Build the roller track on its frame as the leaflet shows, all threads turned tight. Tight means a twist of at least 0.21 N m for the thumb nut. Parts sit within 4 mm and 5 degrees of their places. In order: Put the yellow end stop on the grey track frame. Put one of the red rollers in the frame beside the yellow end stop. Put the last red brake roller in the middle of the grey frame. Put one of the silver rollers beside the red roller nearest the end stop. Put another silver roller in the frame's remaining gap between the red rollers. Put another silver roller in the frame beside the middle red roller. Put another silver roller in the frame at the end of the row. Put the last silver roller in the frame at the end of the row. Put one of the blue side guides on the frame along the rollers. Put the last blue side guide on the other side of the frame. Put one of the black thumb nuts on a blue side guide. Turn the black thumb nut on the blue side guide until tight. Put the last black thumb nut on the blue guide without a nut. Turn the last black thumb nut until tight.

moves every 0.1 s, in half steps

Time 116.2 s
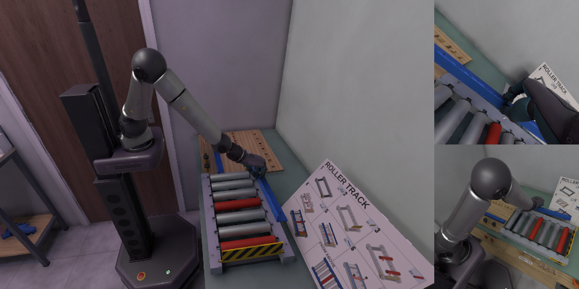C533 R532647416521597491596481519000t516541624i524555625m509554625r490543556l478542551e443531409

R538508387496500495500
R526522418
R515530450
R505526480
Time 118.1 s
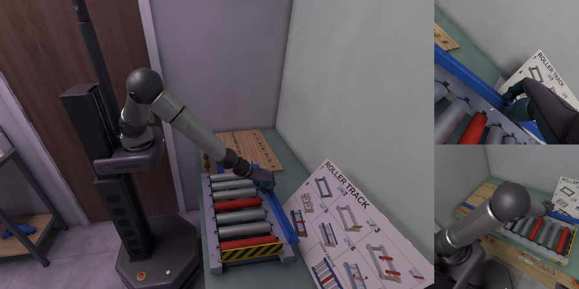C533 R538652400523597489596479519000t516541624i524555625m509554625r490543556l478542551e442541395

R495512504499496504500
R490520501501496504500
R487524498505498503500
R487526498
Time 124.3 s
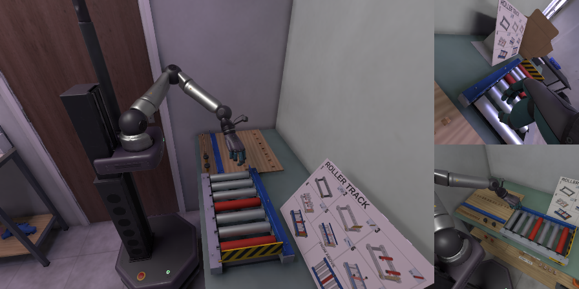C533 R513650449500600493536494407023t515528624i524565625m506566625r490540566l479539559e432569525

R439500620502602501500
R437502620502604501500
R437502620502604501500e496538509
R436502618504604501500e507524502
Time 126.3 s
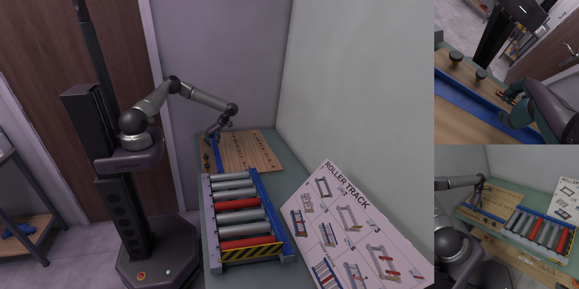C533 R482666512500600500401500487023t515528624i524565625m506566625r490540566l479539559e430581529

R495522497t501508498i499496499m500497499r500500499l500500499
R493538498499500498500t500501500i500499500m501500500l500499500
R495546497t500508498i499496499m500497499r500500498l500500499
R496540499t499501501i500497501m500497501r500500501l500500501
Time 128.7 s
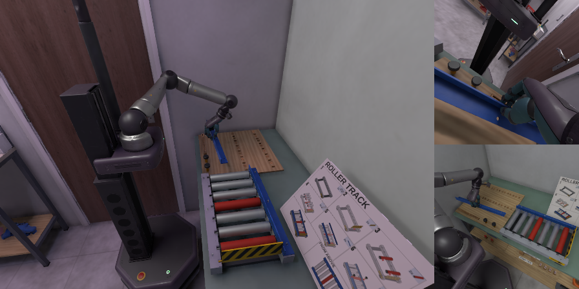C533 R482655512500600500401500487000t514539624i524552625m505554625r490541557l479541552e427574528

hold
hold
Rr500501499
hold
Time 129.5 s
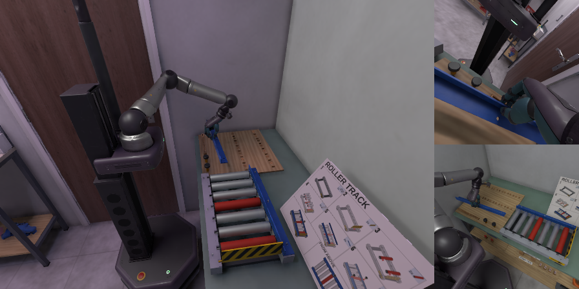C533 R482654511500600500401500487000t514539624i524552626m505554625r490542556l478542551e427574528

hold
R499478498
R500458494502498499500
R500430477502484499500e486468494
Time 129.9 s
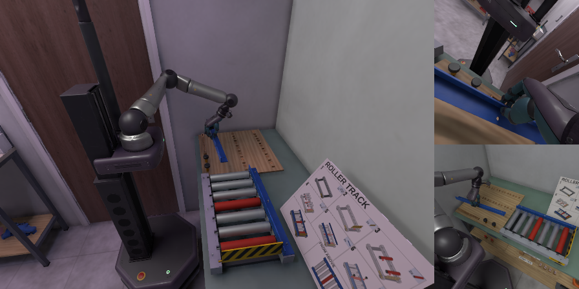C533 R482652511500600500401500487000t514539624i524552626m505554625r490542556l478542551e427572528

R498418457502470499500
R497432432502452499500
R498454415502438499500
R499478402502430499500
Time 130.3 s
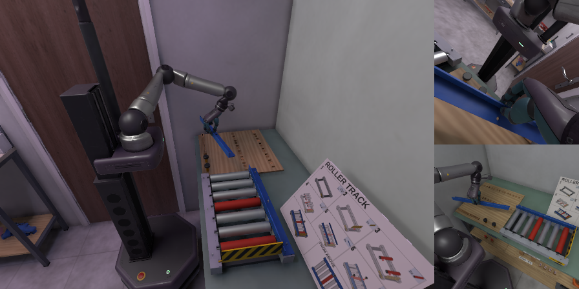C533 R482642504501600501405501469000t515539624i525552626m505554625r490542556l478542551e423566527

R500490398500426500500i496488495m501492496
R500496398500424500500e467482501
R500496398500424500500e467484501
R500496398500424500500
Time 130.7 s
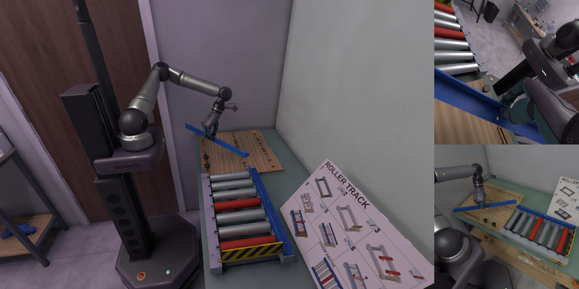C533 R482641488500600503425502433000t515539624i524552626m507554625r490542556l478542551e418562526

R499496396500426500500
R499498396501426502500
R499498396501426502500
R500498398501424502500
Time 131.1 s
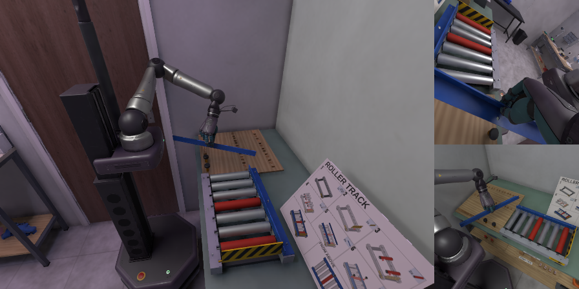C533 R482641469497600504464502407000t515539624i524552626m507554625r490542556l478542551e414557525

R500498398500424500500
R500498398500424500500
R500498398500426500500
R500498398500426500500
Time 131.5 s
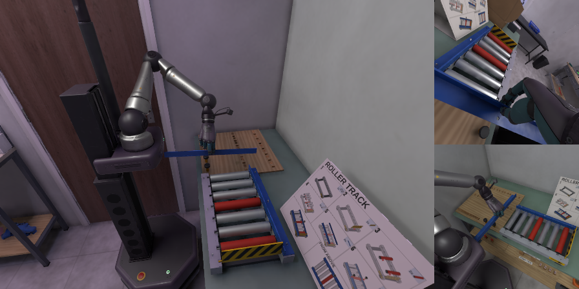C533 R482641453495600503506504400000t515539624i524552626m507553625r490542556l478542551e413547519

R499498396499426502500
R497498397499424502500i496486493m499495497
R498498399498424501500i496484493m499498499
R498500401500426500500
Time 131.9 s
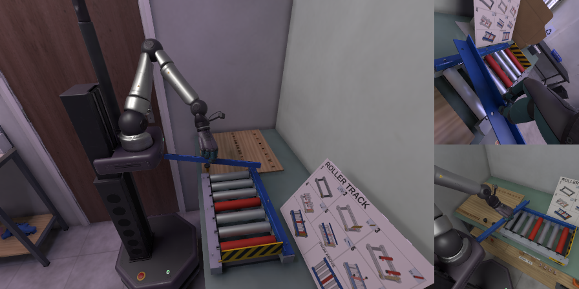C533 R482641437492600501547505412000t520539624i522557627m506549622r490542556l478542551e419532503

R500500404500430500500t497520492m499496498
R499498417500440500500t494520491
R500496434498450499500t491521491i498482493
R499494446498458499500t488521491
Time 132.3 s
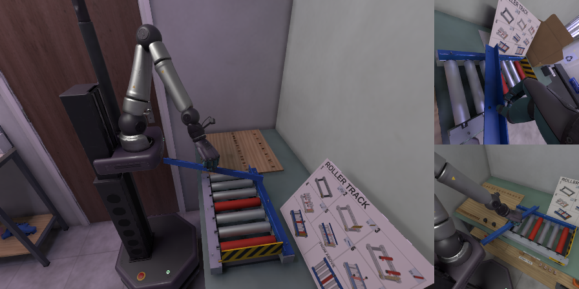C533 R482641423491600498574505433000t526538624i522558627m505545620r490542556l478542551e426518477

R499496452499462498500t493523491
R499496454500466500500
R500496458500468500500
R502494462500470500500
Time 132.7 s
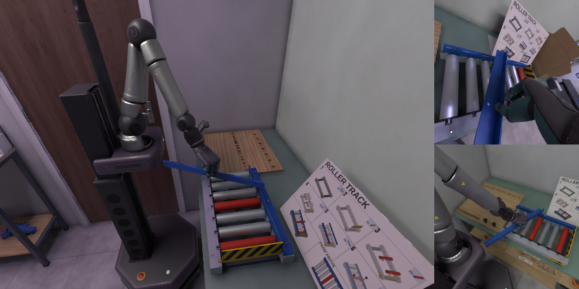C533 R482641416491600496584505447000t530540624i522557627m505545620r490542556l478542551e426514458

R501496466499472498500
R499494467501472498500e478494415
R499496469502472499500e477496419
R499496469502472499500e474500418
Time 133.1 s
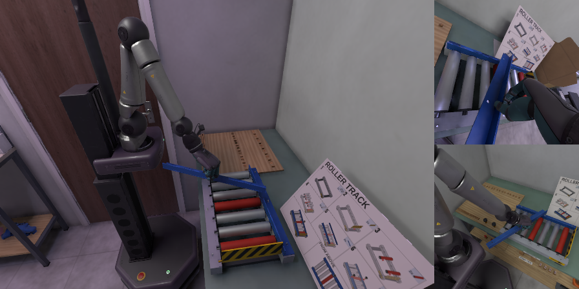C533 R483641410492600494591505460000t534542623i522554626m505545620r490542556l478542551e423512445

R499498467500472500500e472502417
R499500467500472500500e469506415
R499500467500472500500e467510414
R501500466502472499500e467512416
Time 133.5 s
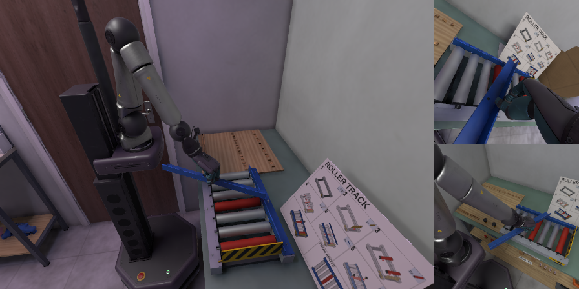C533 R482641404492599492597506476000t535551619i521546623m505545620r490542556l478542551e418513432

R502500464501472498500e472514425
R501518454501466498500t484507497i500496498e494522423
R499542444500458500500e516534412
R496556451500462500500
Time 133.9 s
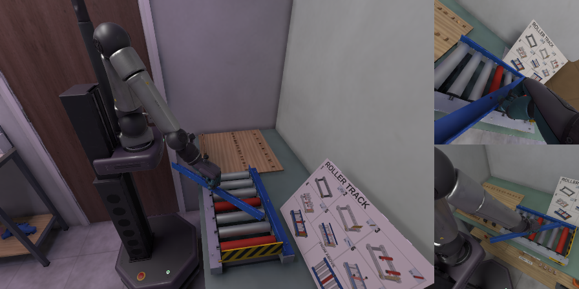C533 R483644397494599491600505494000t534555617i521541621m505545620r490542556l478542551e416516419

R495558468t485504499i500500501
R497542488
R498522499
R498510501t486506498i500498499r500501500l500500499
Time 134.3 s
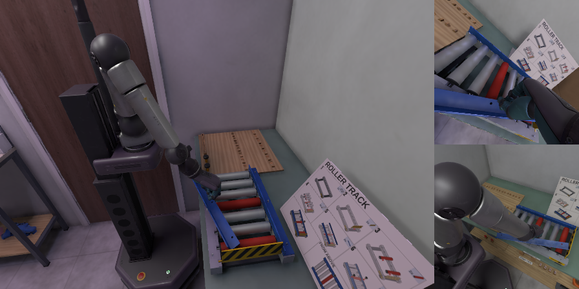C533 R483651392495599491600505505000t532554618i521543622m505545620r490542556l478542551e418521408

hold
hold
hold
hold
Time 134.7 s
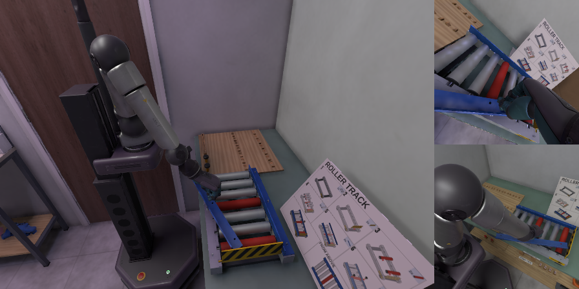C533 R483652392495599491600505505000t532553619i521542622m505545620r490543556l478542551e418522407

R498480501i500499499
R498464501500504500500t490502500i500501499m501502501r500501499l500501500
R496456501501528504500t490496503i501507500m501506502r500499501l500500501
R497464503504554505500t489483507i502517502m501514504r500499504l501499503
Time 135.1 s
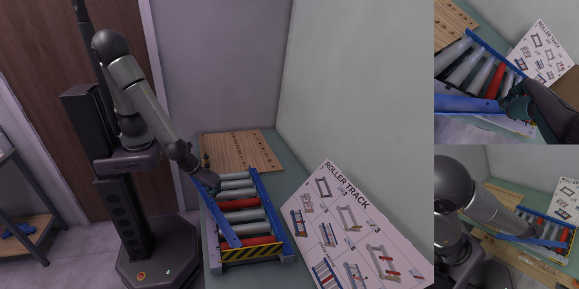C533 R482647392493599492600506497000t532553619i521543620m506549622r490543557l478542551e418519412

R497478503504562505500t488474508i501519503m501518504r500497508l501497507e511478561
R496490501503558503500t489473507i501523505m500514503r500499505l501498505
R496498501503548503500i500518504m500507501e545490568
R496502501502544501500t493493500i500508501r500500502l500500502
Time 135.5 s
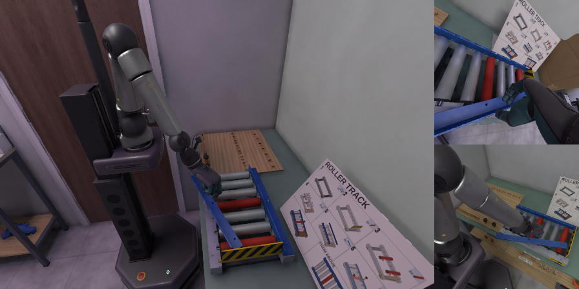C533 R482645393490599496594509468022t522528626i522565624m506565625r490541563l479539557e421516423

R496502499502544501500i501502501
R496502499502550501500t496501499r500500502l500500502
R496502499504556501500t498501499i501499501r500500502
R496504499504562501500r500499501
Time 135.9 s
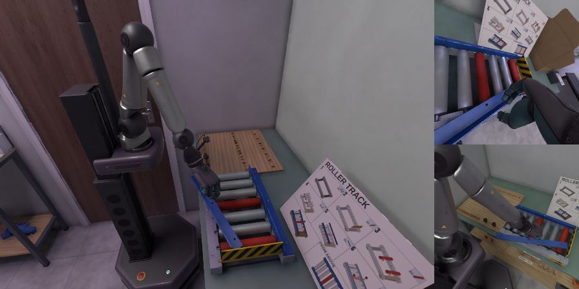C533 R481646393489599503580511440023t516528625i523567625m506565625r490541566l478539559e430516435

R496506499506574500500r500499501
R493508498506586500500t499501499i501499500
R491508498508596498500
R490510501508602498500t499500500
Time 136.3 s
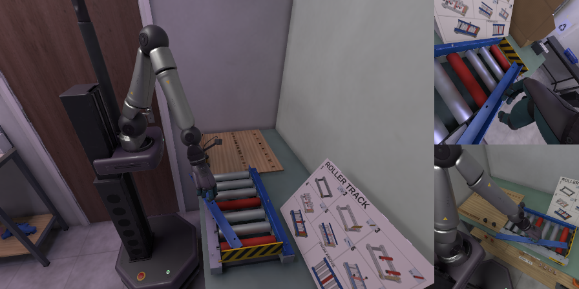C533 R480648393493599512542514410022t515529624i524566625m506565625r490540566l478539559e439518447

R488510501507604496500
R490510501507604496500
R488510501507604494500
R488512503506604492500
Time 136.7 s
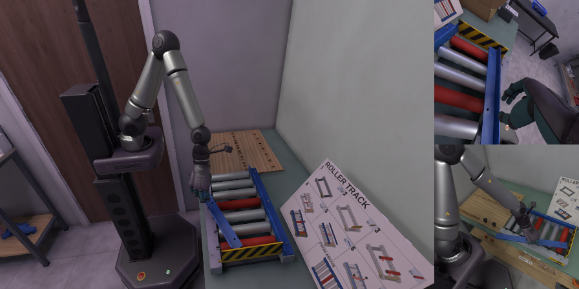C533 R479649394503599517492517402023t515528625i524565625m506565625r490540566l478539559e447523456

R487512504504604493500
R487512504504604493500e540530516
R487510504502602491500e536528508
R489510505502598491500
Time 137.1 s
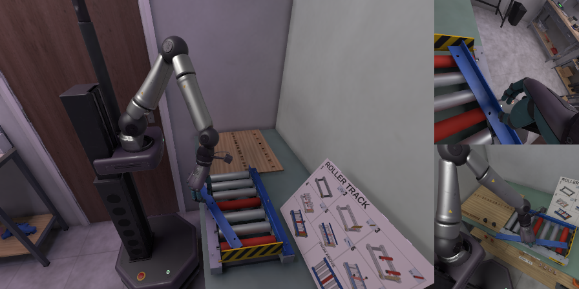C533 R478651394519598512434521428023t515528625i524565625m506565625r490540566l478539559e454528459

R491508505500584492500
R493508504500564494500
R494504502499540496500
hold
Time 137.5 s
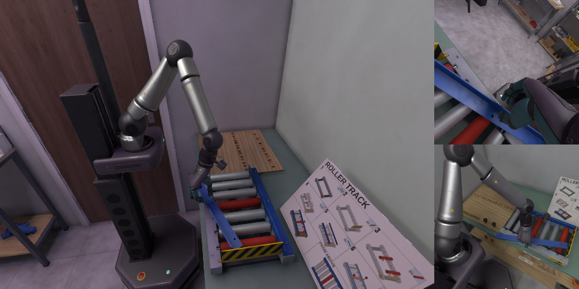C533 R477653395525597503414523455023t515528625i524565625m506565625r490540566l478539559e457531460

R498500499500508500500
hold
hold
hold
R499518498t500502500
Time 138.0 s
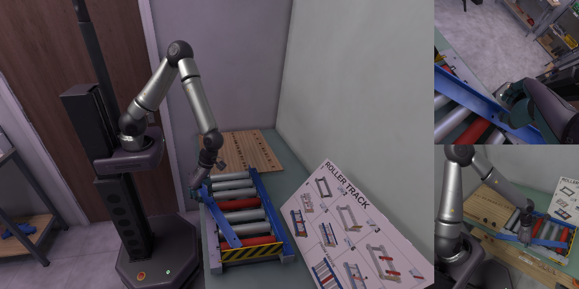C533 R477653395524597503413523457023t515528625i524565625m506565625r490540566l478539559e458532460

R499536498t500508498i500498500m500497499r500500499
R499548498t500503500i500496500m500496500r499500500
R499546498t500505499i500498500m500498500r500500499
R498532499t500501500i500497500m500497500r500500501
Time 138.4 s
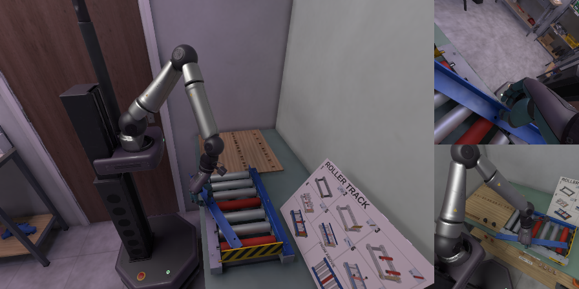C533 R478659394524597503413523457015t515533624i524563625m506562625r490540566l478539559e462536459

R498518499t500503500i500496500m500495500
R498508499t500502501
Ri500496500m500496500
Rt500503500i500496500m500495500
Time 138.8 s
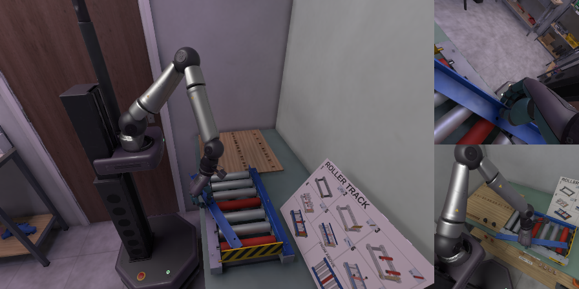C533 R477662394524597503413523457007t515536624i524558625m506557625r490540566l478539559e464538458

Rt500505500i500496500m500495500
Rt500505500i500495500m500495500
Rt500499500i500495500m500500499
Rt500505498i499499499m500497498r500500499
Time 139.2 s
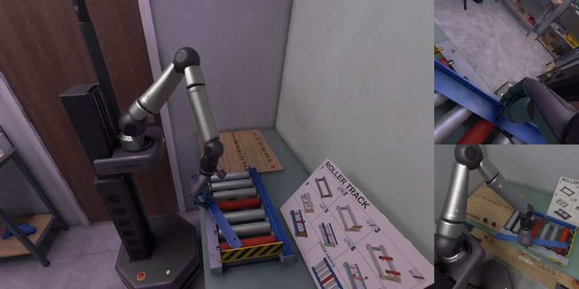C533 R477662394524597503413523457002t515537625i524554626m507554626r490540567l478539559e464537458

R500498500t501514495i498496498m499494497r500500498l501500499
R500486500t502521492i498492496m499490496r500500497l501500497
R498472501t503523491i498490496m499489495r500500497
R498452501t502521491r500500497l501500497
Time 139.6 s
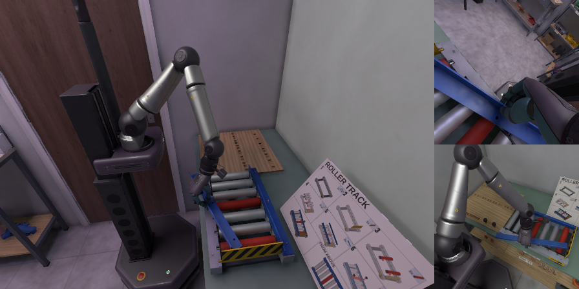C533 R478660394524597503413523457000t515540624i524554625m507553625r490540563l479539557e463537458

R498438499r500500497
R498436499t502521491r500500497l500500498
R498444499r500500497l500500498
R498464501
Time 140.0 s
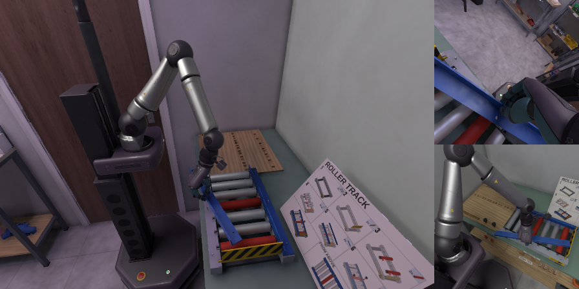C533 R477652394524597503413523457000t515540624i523554625m507553625r490540560l479539554e457531460

Rr500501497l500501498
hold
hold
hold
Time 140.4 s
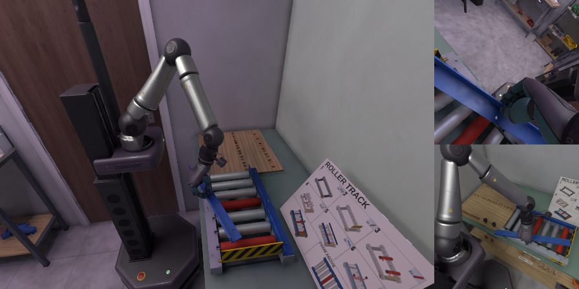C533 R477649394524597503413523457000t515540624i523554625m507553625r490541557l479540552e456530461

Rr500501499l500501499
hold
R498498501
Rr499502499
